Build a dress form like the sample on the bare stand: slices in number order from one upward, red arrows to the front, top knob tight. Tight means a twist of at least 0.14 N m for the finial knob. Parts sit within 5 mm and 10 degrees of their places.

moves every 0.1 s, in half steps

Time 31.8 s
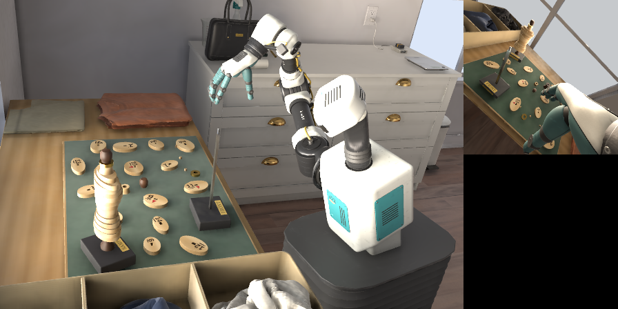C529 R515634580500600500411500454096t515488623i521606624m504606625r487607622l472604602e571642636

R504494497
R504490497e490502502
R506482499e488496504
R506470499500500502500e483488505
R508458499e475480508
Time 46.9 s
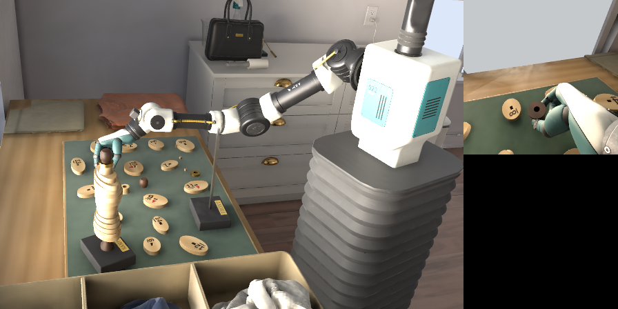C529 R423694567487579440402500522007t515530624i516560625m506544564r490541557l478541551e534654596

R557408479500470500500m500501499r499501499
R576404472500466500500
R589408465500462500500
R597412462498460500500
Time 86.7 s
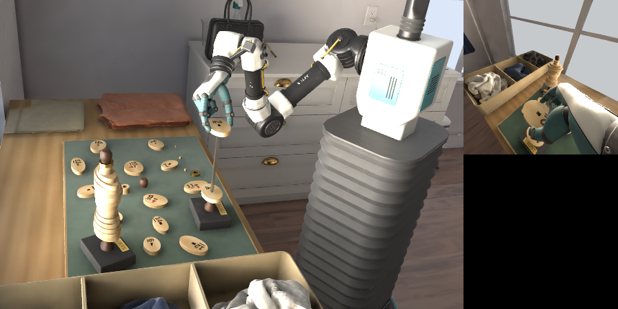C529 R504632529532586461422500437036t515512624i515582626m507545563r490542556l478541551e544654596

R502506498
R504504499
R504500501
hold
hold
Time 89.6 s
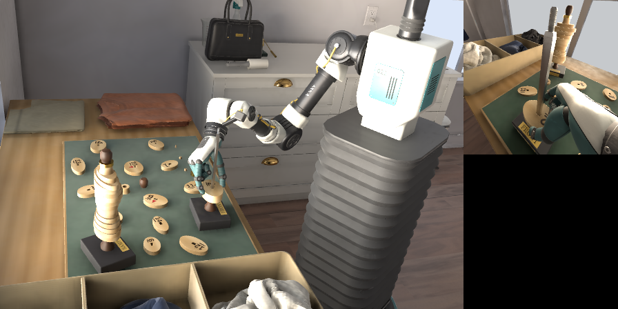C529 R504680529532586461422500437036t515513624i515582626m507545563r490542556l478541551e564672611

Rt500498500i500502500
Rt500496500i500504500
Rt500489500i500510500m500499503r500499502l500499502
R499494504t500483499i500516499m500499506r501497503l500499504
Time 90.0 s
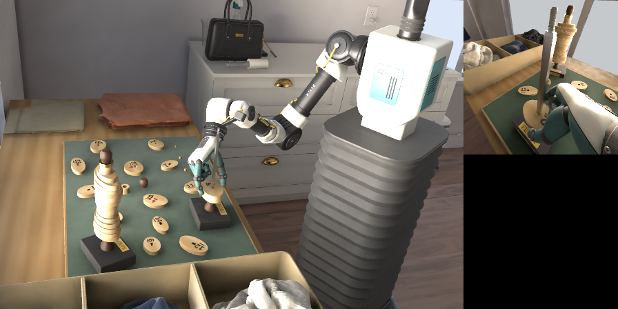C529 R504680529532586461423501437043t515508625i515588626m507544563r490542557l478541551e563672610

R481478525500502502500t500487500i500510500r500499506l500499503
R458460549500504502500t500494500m500500506r500499504l501499505
R435452573i500499500m500500506r500500503l501499504
R427456582500504500500r500500502l501499504
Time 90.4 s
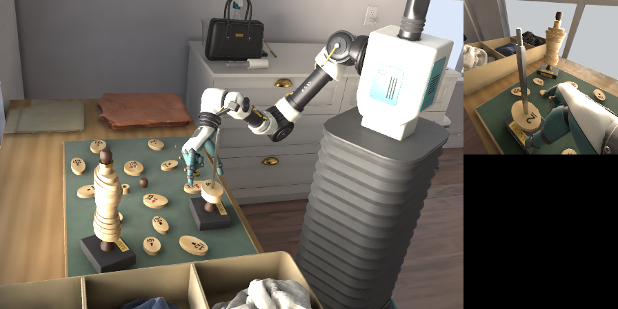C529 R497674537531587461422500438060t515495624i515598626m507543571r490540562l479540557e555667621

R435466573r500500502
R453474552500504500500r500500502
R476484528500502500500r500500502l500500501
R492492509r500500502
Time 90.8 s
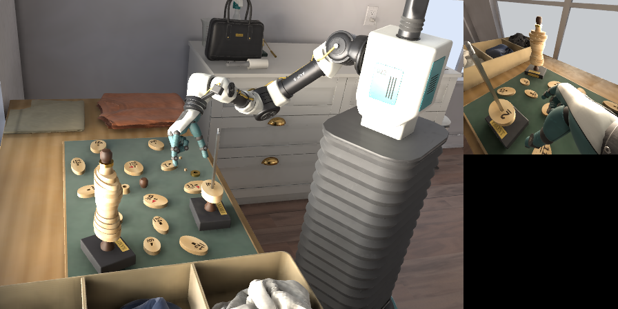C529 R487669549530587460420500440060t515495625i515597625m507543574r490540565l479539559e546657635

Rm500500501
hold
R502496500
hold
B500499501
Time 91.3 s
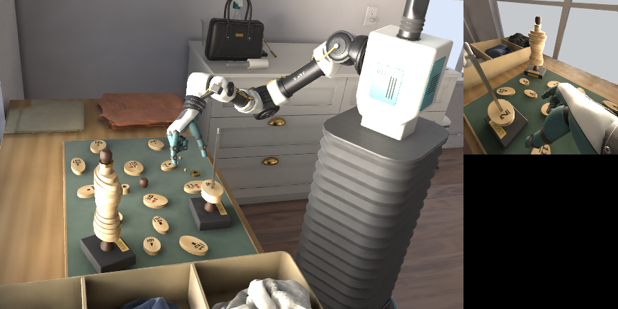C529 R487669549530587460420500440060t515495625i515597625m507543575r490540566l479539560e546657636

B500495507
B500487518
B501477531
B502468543
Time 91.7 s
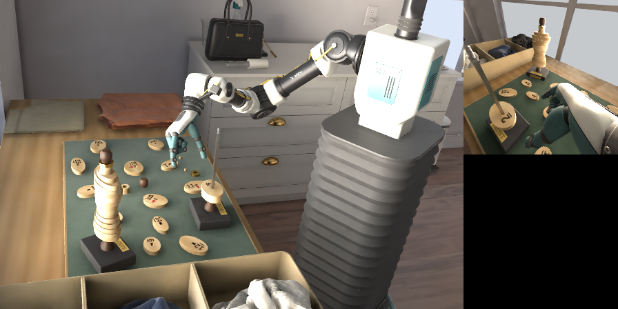C529 R486669544532587462423500436060t515495625i515597625m507543575r490540566l479539560e540657635

B503460554
B503455562
B503451567
B504448570
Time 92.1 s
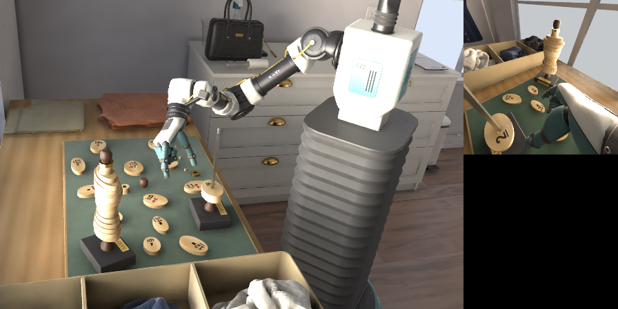C529 R481669533537586467433500426060t515495625i515597625m507543575r490540566l479539560e520657628

B504448571
B504450569
B504454564
B503460555
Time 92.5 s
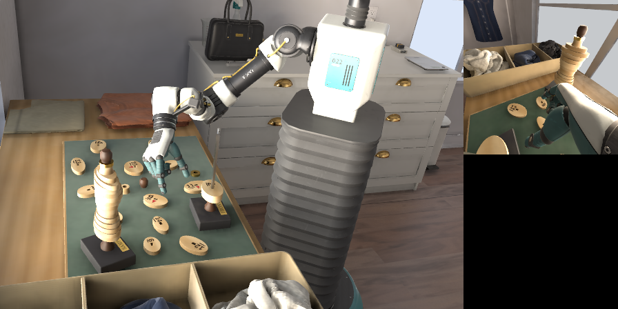C529 R479669513544586476451500413060t515495625i515597625m507543575r490540566l479539560e498657616

B502466546
B501475534
B501484522
hold
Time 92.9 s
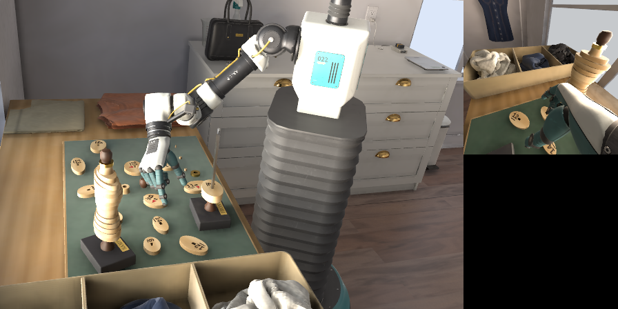C529 R479669504546586481461500408060t515495625i515597625m507543575r490540566l479539560e488658608

hold
hold
hold
hold
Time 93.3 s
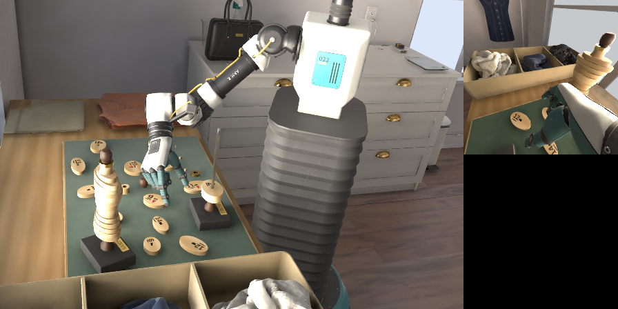C529 R481669503546587481461500408060t515495625i515597625m507543575r490540566l479539560e488657608

hold
hold
hold
hold
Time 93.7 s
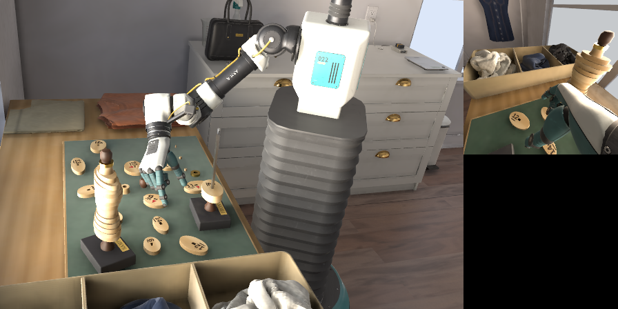C529 R480669503546587481461500408060t515495625i515597625m507543575r490540566l479539560e488657608

E499503
E490520
E477545
E467566
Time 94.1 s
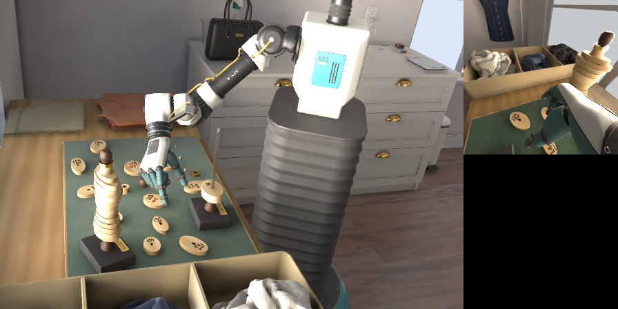C529 R480669503546587481461500408060t515495625i515597625m507543575r490540566l479539560e488657608

E466568
E476549
hold
hold
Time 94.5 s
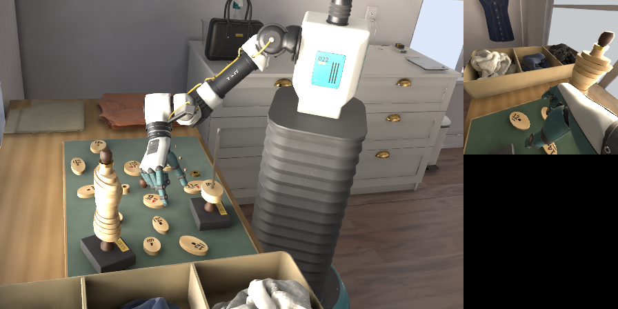C529 R480669503546587481461500408060t515495625i515597625m507543575r490540566l479539560e488657608

hold
hold
hold
hold
R467510515500502500500
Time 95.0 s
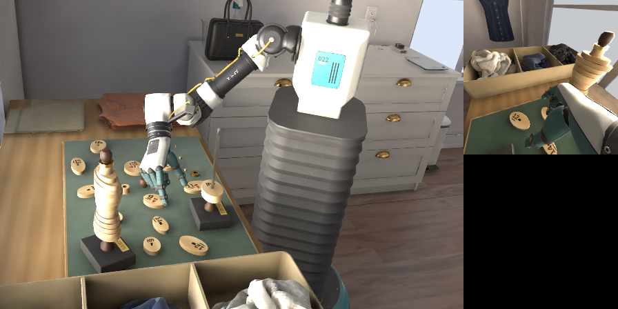C529 R480669503546586481461500408060t515495625i515597625m507543575r490540566l479539560e488657608

R433524529501504503500
R399536541501506503500
R389542542501506503500
R381550539500508500500
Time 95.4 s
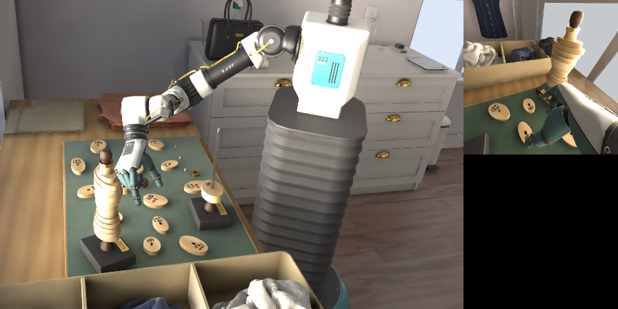C529 R460677511544587480458500409060t515495625i515597625m507543575r490540566l479539560e479649617

R381552532500508500500
R384550527500508500500
R391546524500508500500
R414544522498508499500
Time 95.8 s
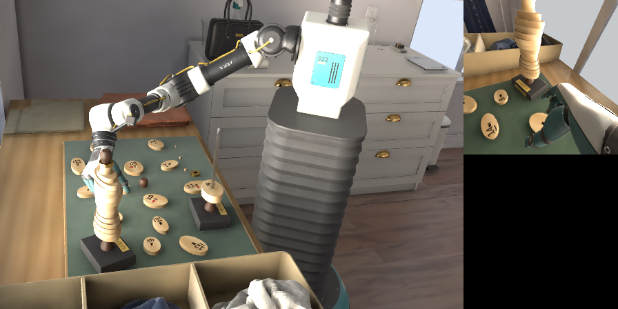C529 R437687517544587477453501412060t515495625i515597625m507543575r490540566l479539560e476645615

R443538516
R476522509
R493506503
hold
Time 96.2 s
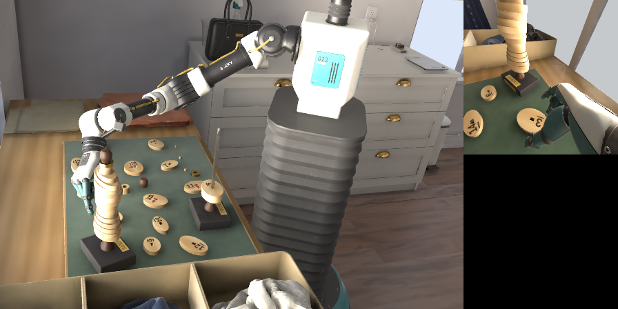C529 R432692519544586476452500412060t515495625i515597625m507543575r490540566l479539560e476645611

hold
hold
R511506497t500504500i500494500
R518518494
R522528495500498500500t500504500i500495500
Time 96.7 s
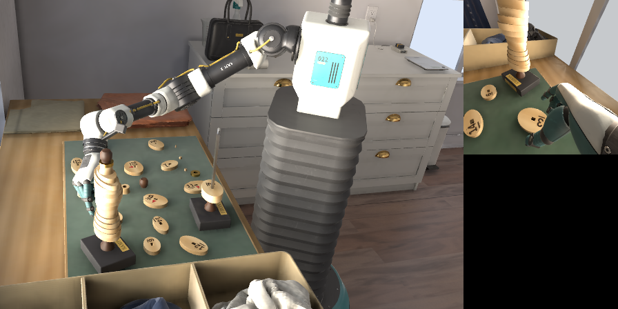C529 R433694518544587476452500413055t515498625i515593625m507543575r490540566l479539560e477646611

R517532496t500504500i500495500
R510528499t500504500i500495500
R507522500t500504500i500495500
R503512502t500504500i500495500
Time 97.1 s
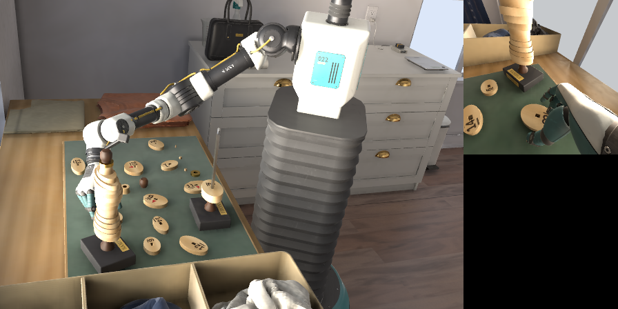C529 R435700517544586476452500412047t515503625i515587625m507543575r490540566l479539560e480648609

R503504502t500504500i500495500
Rt500504500i500495500
R503498502t500504500i500495500
Ri500495500
Rt500504500i500495500
hold
Rt500504500i500495500
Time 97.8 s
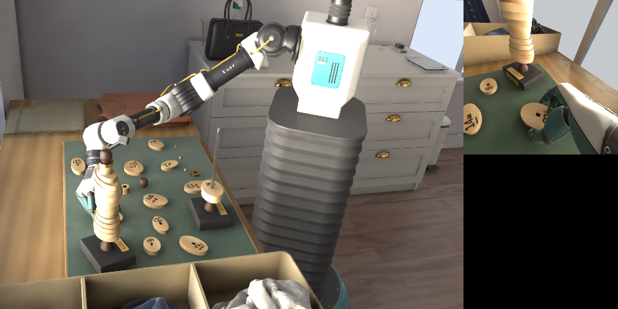C529 R435701517544587476452500412037t516509625i516579625m507543575r490540566l479539560e480649608

Rt500504500
Ri499495500
Ri500496500
Rt500513499i501486498m500500497r500500498l500500498
Rt501523497i502477495r500500497l501500497
Rt501526496i502474494m500500497
Rt502528495i503473493m500500497r500500497l501501497
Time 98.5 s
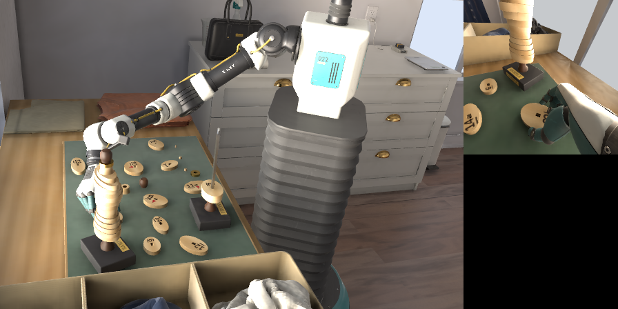C529 R435701517544587476452500412033t515512624i515577625m507543571r490540563l479539557e480649608

Rt501528495m500500497r500500497
Rm500500497l500500498
Rm500500497r500500497l500500498
hold
R503490502m500500497r500501497l500501498
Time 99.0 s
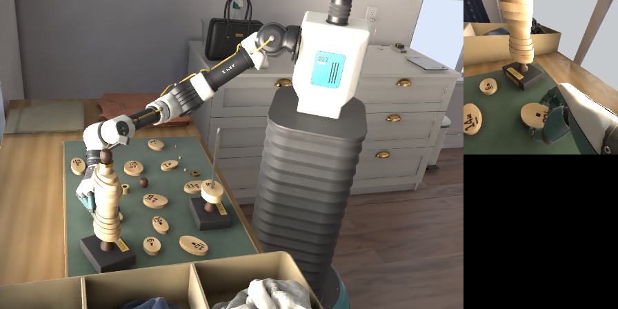C529 R435701517544587476452500412033t516512624i516577625m507544567r490540559l479540554e480649608

R503476502
R502452501m500500497l500501498
R502428501
R503418502m500501498r500501499
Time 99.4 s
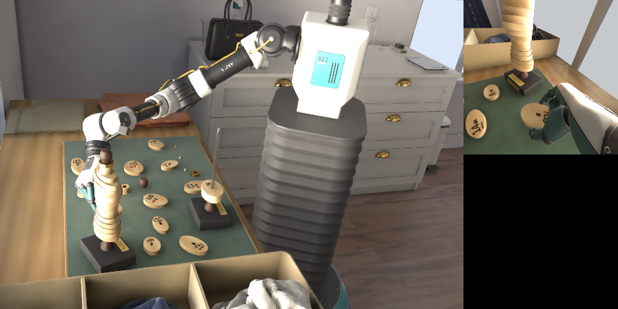C529 R435692517544587476452500412033t515512624i516577625m507544564r490541557l478541552e478647611

R503428502
R503448502
R502474501t503527495r499501499l500501499
hold
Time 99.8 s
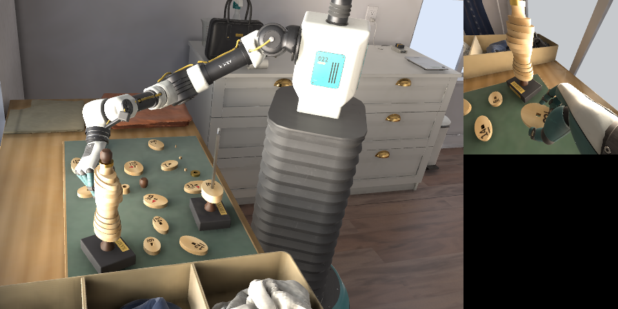C529 R435684517544587476452500412034t515512624i516577625m507545563r490542556l478542551e475643614

hold
hold
hold
R503494502 B493501500
B482503500
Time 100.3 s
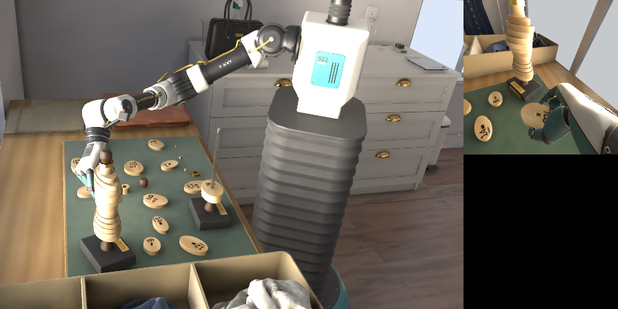C529 R435684517544587476452500412034t515512624i516577625m507545563r490542556l478542551e475643615

B468505499
B457508499
B447509499
R504494505 B440510499
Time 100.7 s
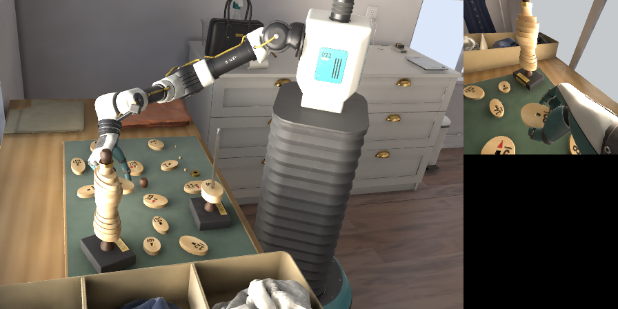C529 R440684531544586476452500412034t515512624i516577625m507545563r490542556l478542551e481642632

B435511498
B435511498
B437511499
B442510499
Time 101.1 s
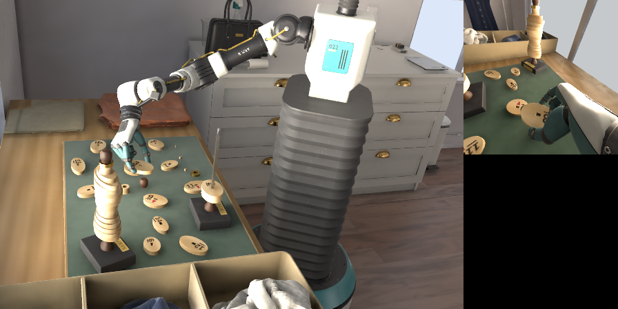C529 R452684560544587476452500412034t515512624i516577625m507545563r490542556l478542551e492643656

B450509499
B460507499
B472505499
B485502499
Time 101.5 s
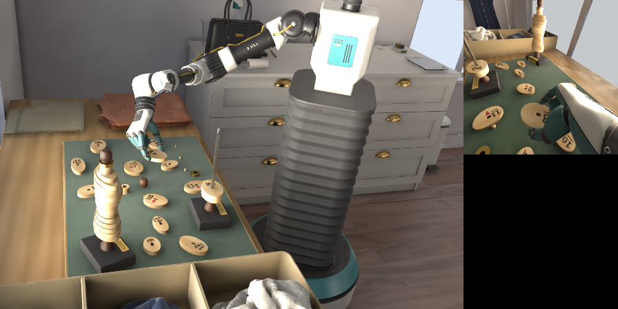C529 R459683577544586475452500413034t515512624i516577625m507545563r490542556l478542551e499643672

hold
hold
hold
hold
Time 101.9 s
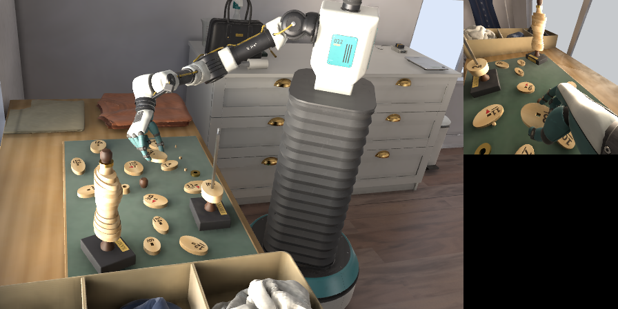C529 R459684577544586476451500413034t515512624i516577625m507545563r490542556l478542551e500643673

hold
hold
hold
hold
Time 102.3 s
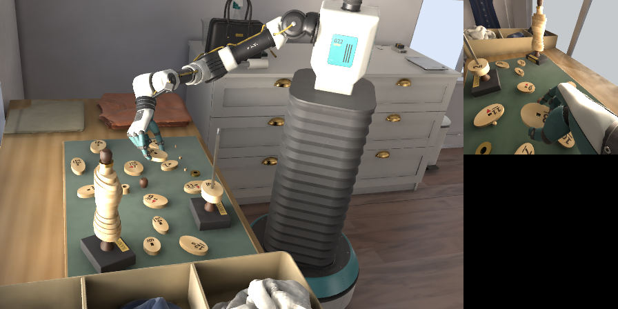C529 R459684577544587476451500413034t515512624i516577625m507545563r490542556l478542551e500643674

hold
hold
R505492499
R516476489500504500500
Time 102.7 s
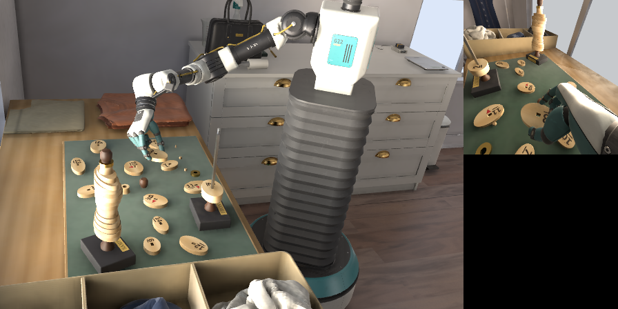C529 R459684577544586476451500413034t515512624i516577625m507545563r490542556l478542551e500643674

R530458474500510500500
R542444458500520500500
R549438446500526500500
R555430437499532502500
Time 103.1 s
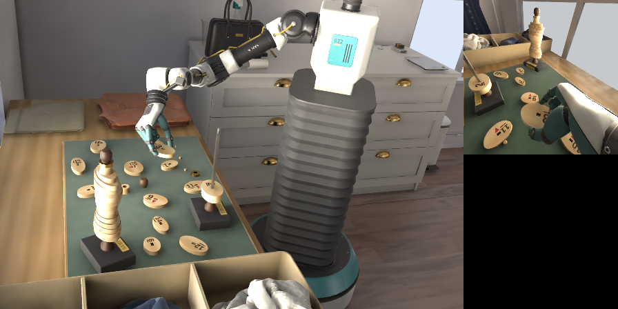C529 R465675569541587471442501419034t515512624i516577625m507545563r490542556l478542551e502645672

R559424433499534502500
R566418437500536500500
R573412446500536500500
R575408457500538500500
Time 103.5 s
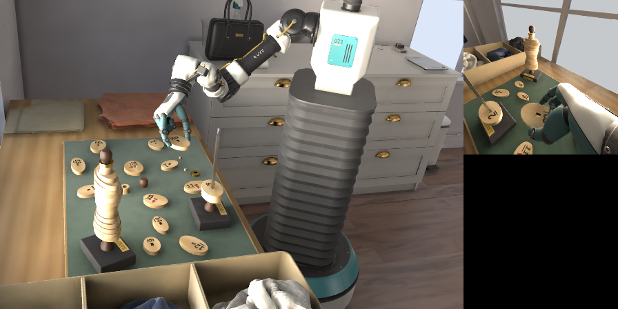C529 R477660556533587462424500435034t516512624i516577625m507545563r490542556l478542551e511653658

R577408465500538500500
R575408466500536500500
R573408465502536501500
R569410460502534501500
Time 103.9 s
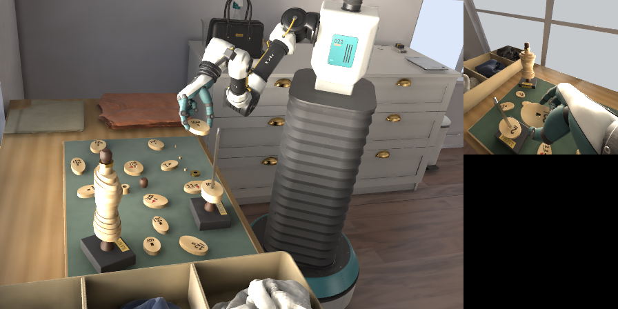C529 R492640547521586454409500459034t516512624i516577625m507545563r490542556l478542551e528655635

R562416460502532501500
R550432465502522501500
R536448472502514501500
R520472486
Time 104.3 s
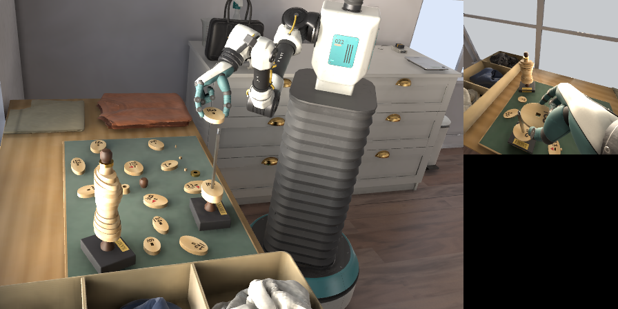C529 R500629540514587452404500472034t516512624i516577625m507545563r490542556l478542551e543648617

hold
hold
hold
hold
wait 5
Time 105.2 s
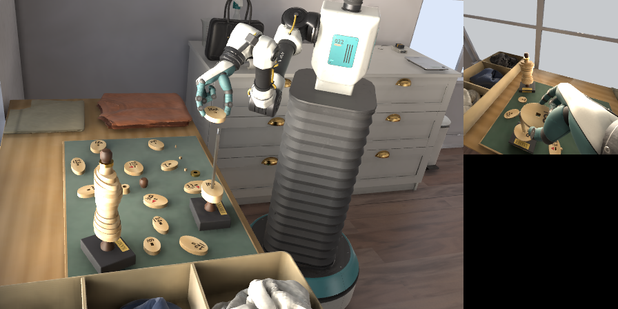C529 R500628540514587452404500472034t516512624i516577625m507545563r490542556l478542551e544647616

R509496482499502502500
R516496463
R522496448
R520496451
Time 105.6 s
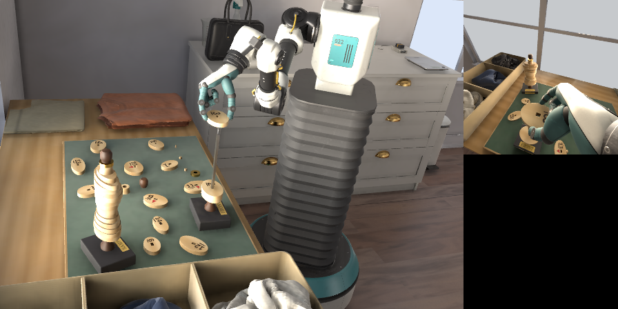C529 R503629532513587452404500473034t516512624i516577625m507545563r490542556l478542551e548644613

R514498466
R508500484
R505500496
R504500500
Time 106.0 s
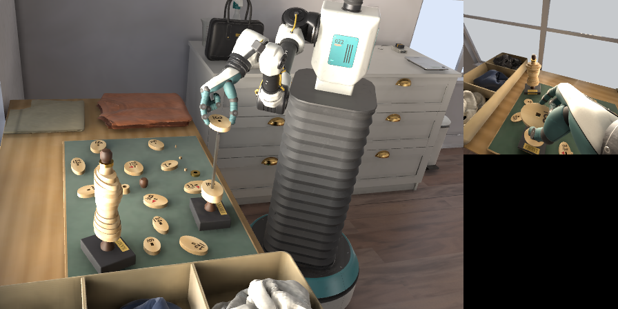C529 R504629528513587452404500473034t516512624i516577625m507545563r490542556l478542551e550642611

hold
R503498502
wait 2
R501498503
R501500503
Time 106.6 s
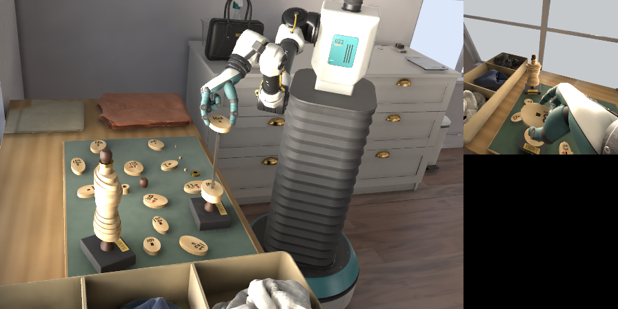C529 R504630528513587452404500473034t516512624i516577625m507545563r490542556l478542551e550642611

R503502502
R503502502
R503502502
R503502502
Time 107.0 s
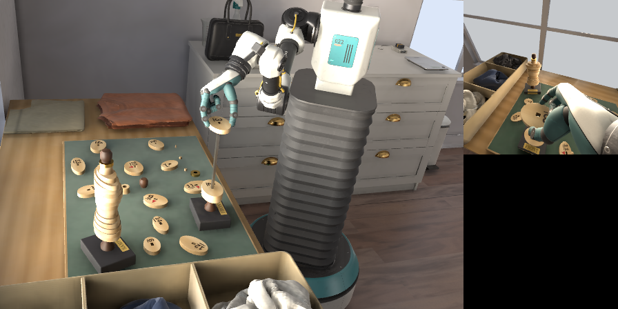C529 R504631529513587452404500473034t516512624i516577625m507545563r490542556l478542551e550643611

R503502502
R503504502
R502504501
R502508501
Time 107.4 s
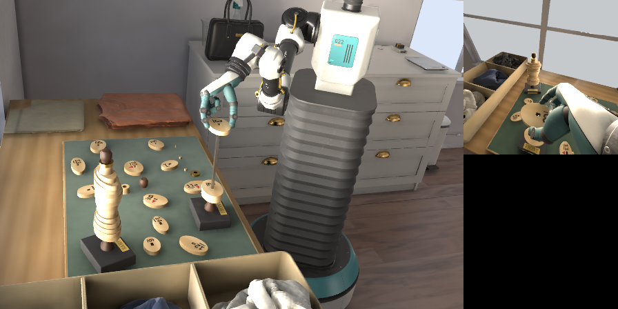C529 R504632529513587452404500473033t516512624i516577625m507545563r490542556l478542551e550644612

R503506502
hold
hold
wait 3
R503498502
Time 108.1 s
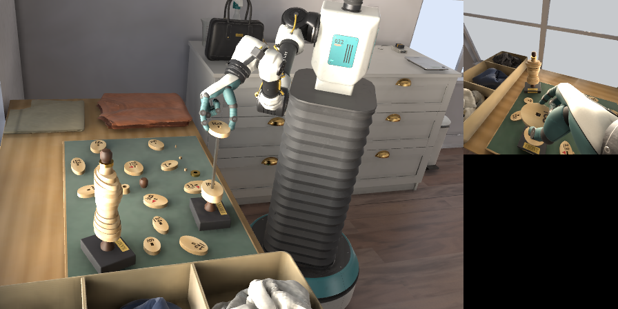C529 R504633529513587452404500473033t516512624i516577625m507545563r490542556l478542551e550645612

R503502502500498500500
R503508502
R503512502500498500500
R503520502
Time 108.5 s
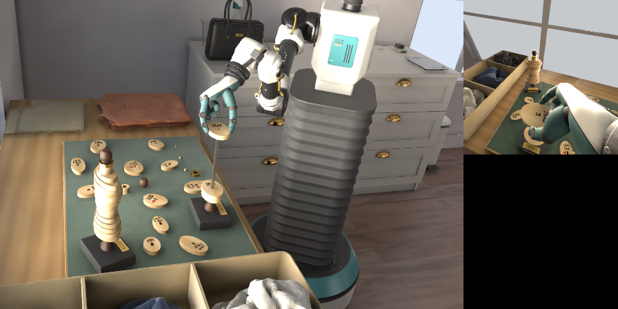C529 R504635529514587452404500472033t516512624i516577625m507545563r490542556l478542551e550646613

R503530502
R503550502
R503568502
R503582502
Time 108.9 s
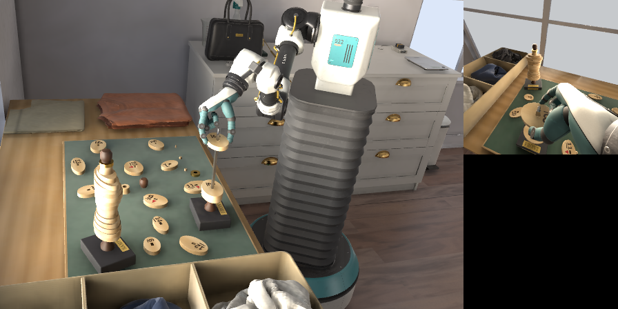C529 R504645529514587452404500472033t516512624i516577625m507545563r490542556l478542551e551651617

R503592502
R503596502
R503594502
R503584502
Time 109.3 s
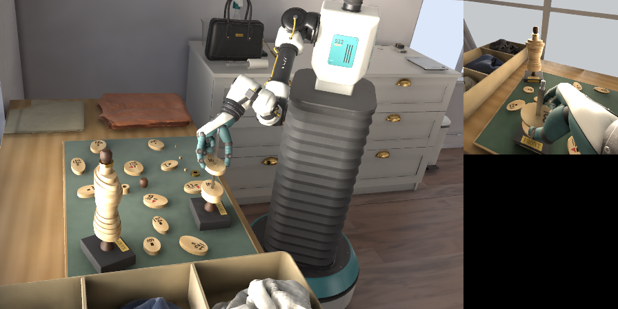C529 R504663529514587452404500472033t516512624i516577625m507545563r490542556l478542551e553658624

R503574502
R503552502
R503534502
R503516502
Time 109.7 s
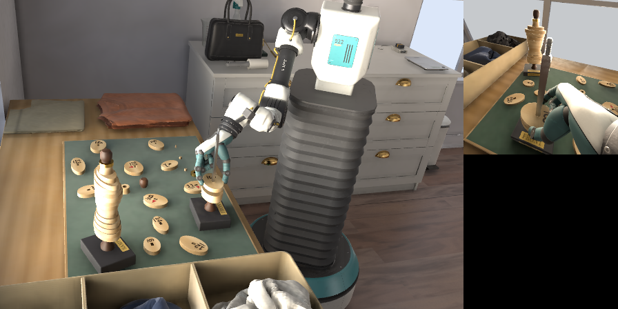C529 R504675529514587452404500472033t516513624i516577625m507545563r490542556l478542551e554662627

R503508502
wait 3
Rt501514499i501486498
Rt500499500i500499500
Rt500498500i500502500
